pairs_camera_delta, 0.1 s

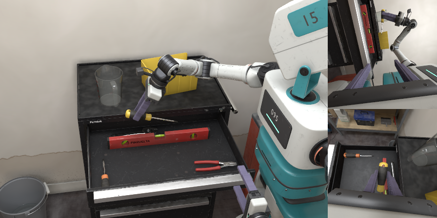R -106 21 1513, -47 69 55, -2 -63 78, 31. L 263 244 1320, -18 -59 79, 3 -80 -59, 90. Camera 1123, 3 -80 -60

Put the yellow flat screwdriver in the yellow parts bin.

R: position x=+9 y=-48 z=+23 rotation rx=+0.9 ry=+0.1 rz=+0.9 grip=-31 | L: position x=+0 y=+0 z=+0
